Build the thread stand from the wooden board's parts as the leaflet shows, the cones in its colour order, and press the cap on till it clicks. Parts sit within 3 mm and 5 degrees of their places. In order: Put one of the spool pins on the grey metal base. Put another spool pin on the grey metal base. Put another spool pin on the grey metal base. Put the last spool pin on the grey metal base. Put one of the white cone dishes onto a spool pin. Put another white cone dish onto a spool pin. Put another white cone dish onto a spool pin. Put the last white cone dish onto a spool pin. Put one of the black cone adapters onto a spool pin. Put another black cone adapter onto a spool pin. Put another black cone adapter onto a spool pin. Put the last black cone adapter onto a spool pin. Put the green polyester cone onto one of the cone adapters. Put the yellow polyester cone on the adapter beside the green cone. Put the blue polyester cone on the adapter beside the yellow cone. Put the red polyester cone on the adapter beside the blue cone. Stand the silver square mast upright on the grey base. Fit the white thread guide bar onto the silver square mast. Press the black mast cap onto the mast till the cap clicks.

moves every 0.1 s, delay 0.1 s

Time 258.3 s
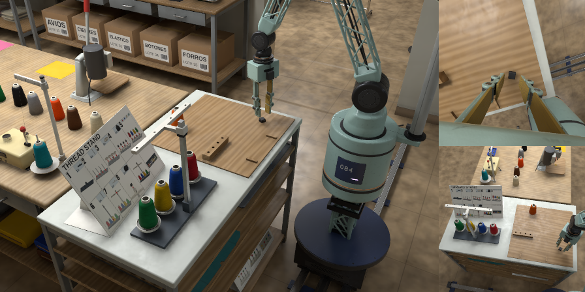C536 R550771700504600493584500554045e593580689

hold
R500510500
R500519500
R499520501
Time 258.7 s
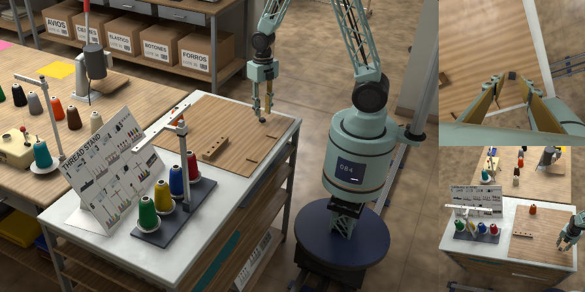C536 R550774700505600493584500553045e589582690

R501513500
R500508500
R500505500
hold
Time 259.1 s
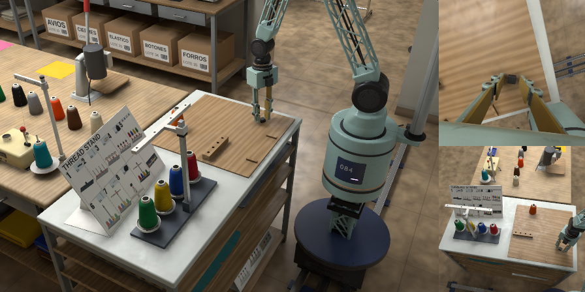C536 R550780700505600493584500554045e584585692

hold
hold
R500500500500500500460
R500500500500500500460
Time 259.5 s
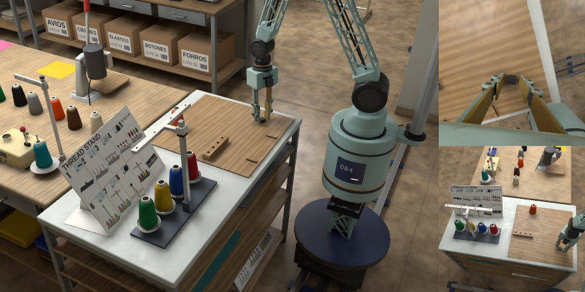C536 R550780700505600493584500554045e584585692

R500500500500500500460
R500500500500500500460
R500500500500500500467
hold
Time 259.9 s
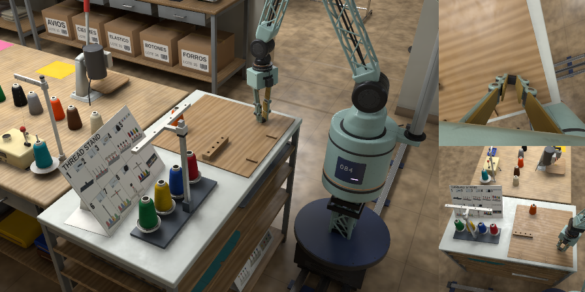C536 R550780700505600493584500554023e584585692

R500494500
R500484500
R497473493
R491465483500498500500
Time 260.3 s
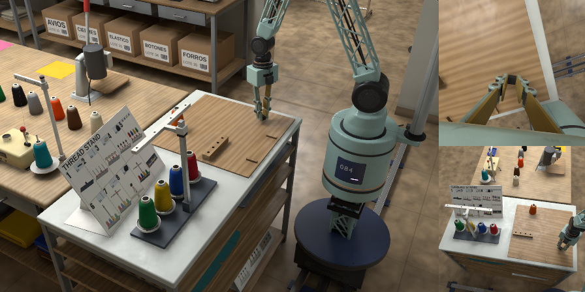C536 R550773699504600493585501553023e591581689

R485464472500497499500
R480469463499496499500
R478474458498496499500
R478474458497496500500
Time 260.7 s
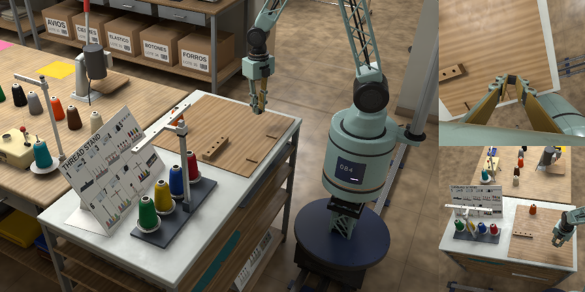C536 R542759684506600496582498558023e600576676

R477474458497495500500
R477474458496495500500
R477474458496496500500
R478474458497496500500
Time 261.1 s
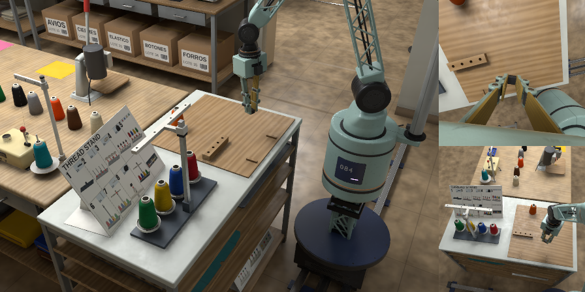C536 R532747666506600495577498563023e605574667

R477475457497496500500
R477475458497496500500
R478474458497496500500
R478474458497496500500
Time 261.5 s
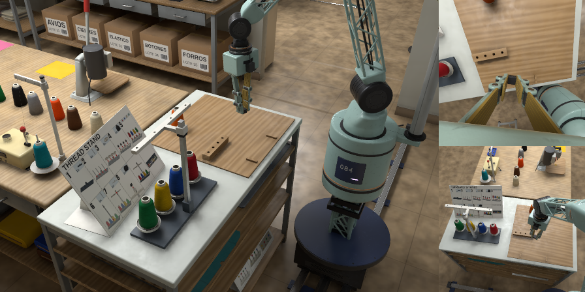C536 R522735648506600495573499568023e605574660

R477474458498495500500
R477475458498495500500
R477474457498496500500
R477475458497496500500
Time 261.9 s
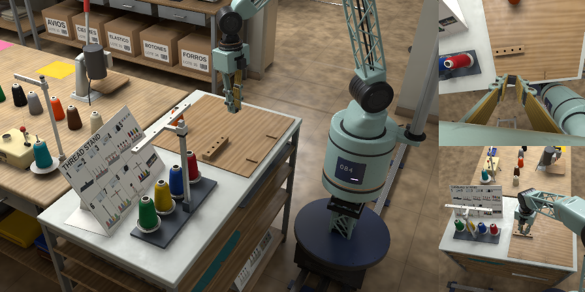C536 R512723629507600496569498573023e603575653

R477475458497496500500
R477475458498496500500
R477474458498496500500
R477475458498496500500
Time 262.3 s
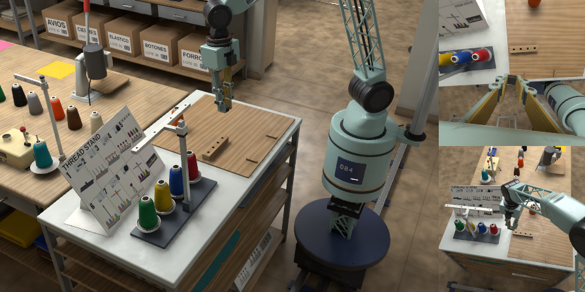C536 R502712611508600495564499577023e598577647

R477474458498495500500
R477475457498495500500
R477475458498496500500
R477475458498496500500
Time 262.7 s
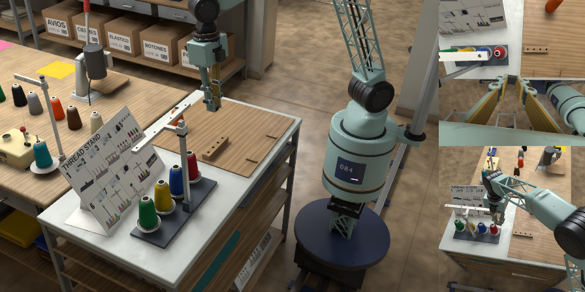C536 R493700593509600495559499581023e591582639

R477475458498496500500
R477476458499496500500
R477475457499496500500
R477475457499496501500
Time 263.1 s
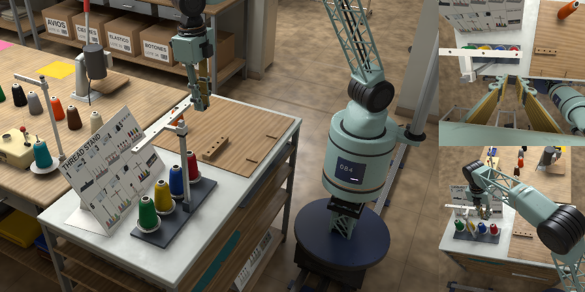C536 R483688575509599496553499585023e581589629

R477476458498495500500
R477476458498495500500
R478483461499496500500
R482495465499497500500
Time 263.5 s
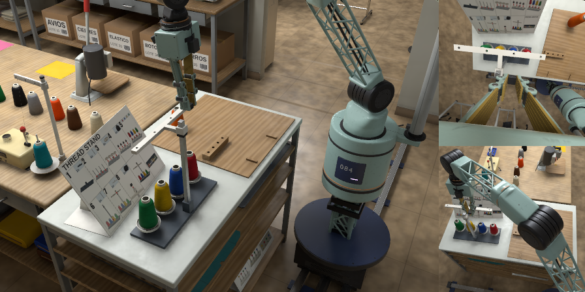C536 R473677557509599496547499588023e569600617

R487507475
R493513489
R498512499
R499508501
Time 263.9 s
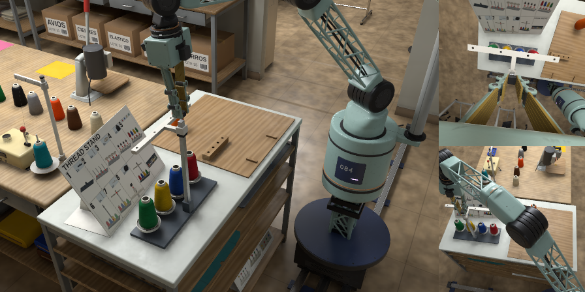C536 R470681550510599496546499589023e564605612

R500504500
hold
hold
R499500500500499500500
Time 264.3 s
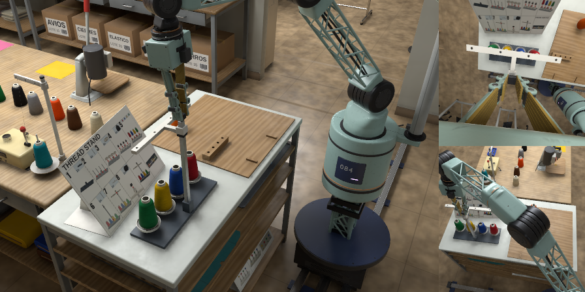C536 R470682550509599495546500589023e565604613

hold
hold
R500503499
R500506499
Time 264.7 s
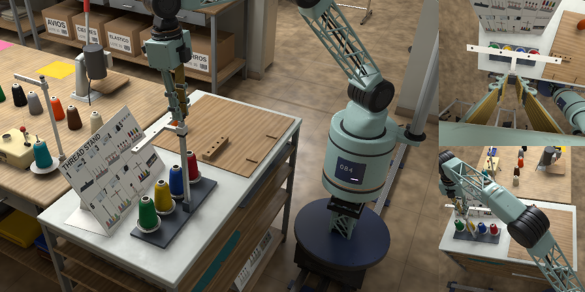C536 R470682550510599495546500589023e564605612

R500508500
R500507500
hold
hold
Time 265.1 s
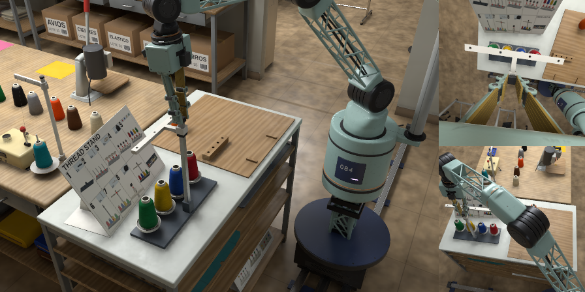C536 R470685550510599495546500589023e564605612

hold
hold
R500502500
R501504500
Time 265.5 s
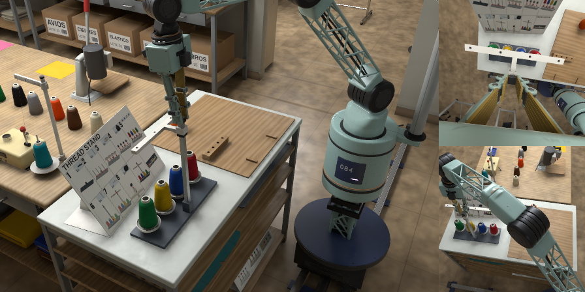C536 R470685550510599495546500589023e564605612

R500505500
R500504500
R500505500
R500507500
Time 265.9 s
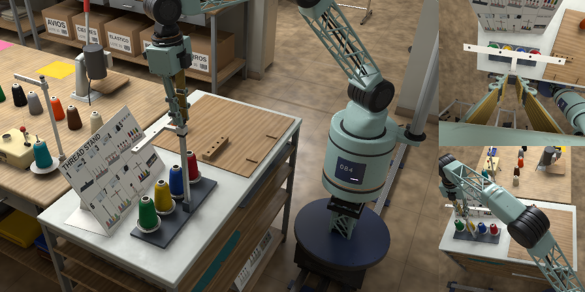C536 R470686550509599495545500589023e565604613

R500508500
R500509500
R500510499
hold
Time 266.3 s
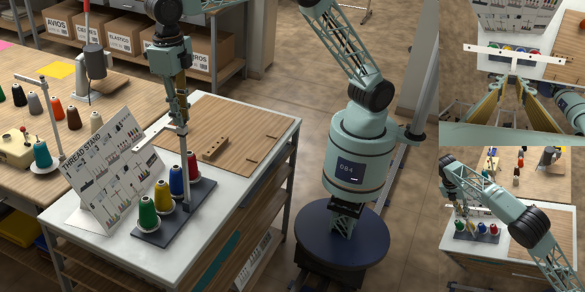C536 R470686550509599495546500589023e565604613

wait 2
R499507500
R499503500
R500500500
R500498500
R500496500
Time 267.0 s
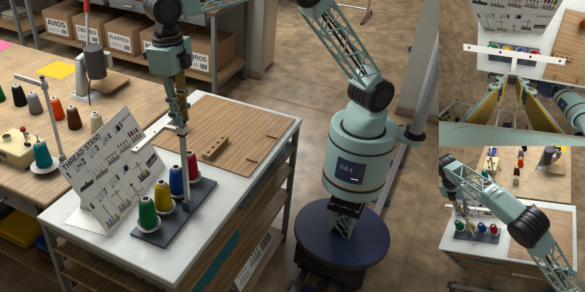C536 R470686550509599495546500589023e565604613

hold
R500496500
hold
hold
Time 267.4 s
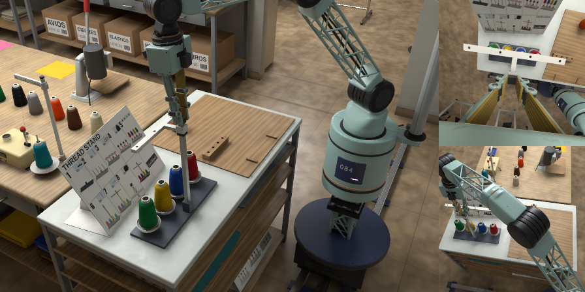C536 R470685550509599495546500589023e565604613

hold
R500501500
R500502500
R500503500
R500503500
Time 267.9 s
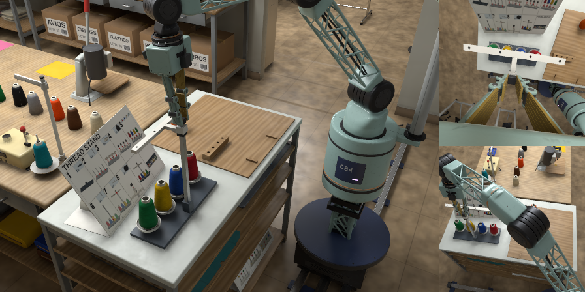C536 R470686550509599495546500589023e565604612

R500503500
hold
hold
R500502500500500500519
hold
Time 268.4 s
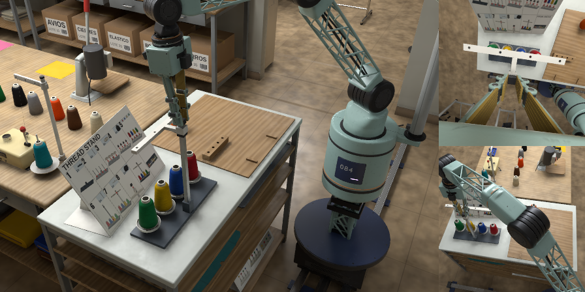C536 R470686550509599495546500589023e565604613

hold
hold
hold
R500499500
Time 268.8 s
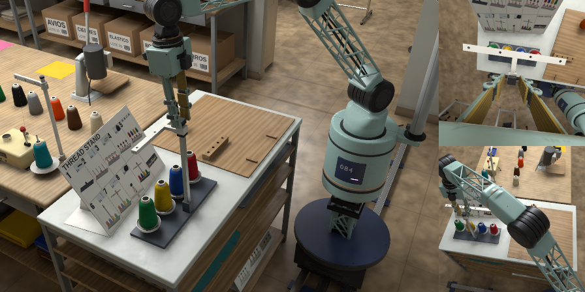C536 R470687550509599495546500589042e565604613

hold
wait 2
R500490500
R501479500
R508468501501500502500
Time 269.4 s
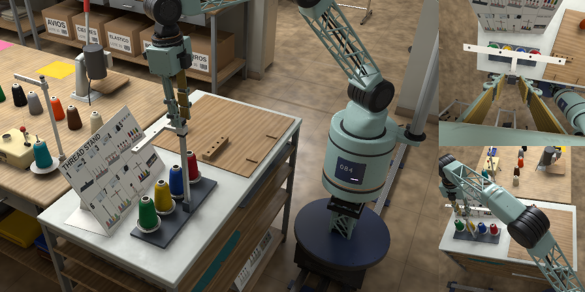C536 R470684550509599495546500589042e565604613

R517463503502500504500
R530466509503500505500
R538478516503500505500
R541489524502500502500
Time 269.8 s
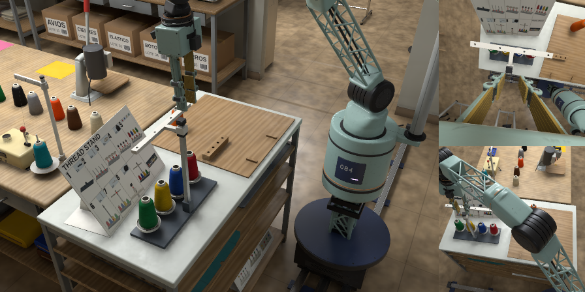C536 R479670553503600498546501589042e580592618

R541495529500500498500
R535500530498500495500
R530502527498500494500
R520502520499500495500
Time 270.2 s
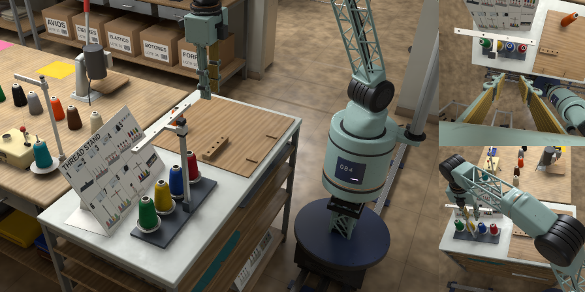C536 R496669565504600496546502589042e596581629

R512502511500500496500
R506501506500500497500
R502501504500500497500
R501501502
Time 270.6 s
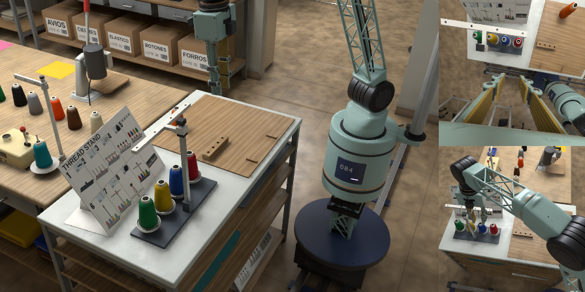C536 R501669570508600494546501589042e598580632

hold
hold
hold
hold
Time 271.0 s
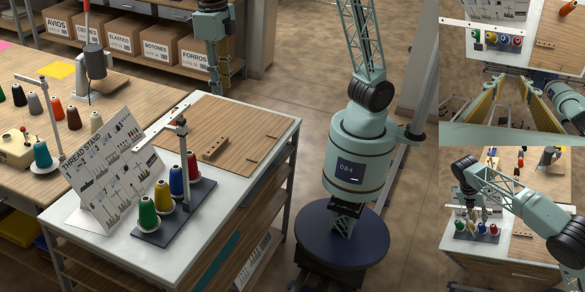C536 R502669570509599495546500589042e597580632

hold
hold
hold
hold
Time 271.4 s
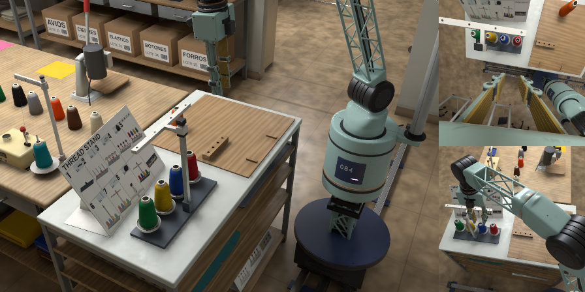C536 R502669570510599495546500589042e597580632

hold
hold
hold
hold
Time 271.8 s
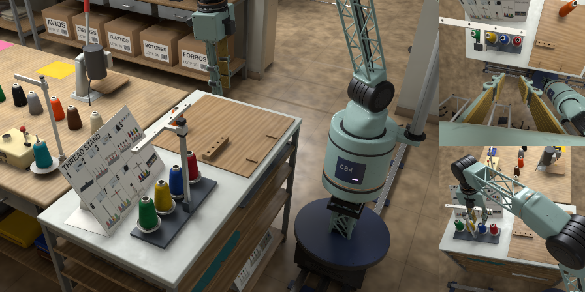C536 R502669570510599495546500589042e597580632

done
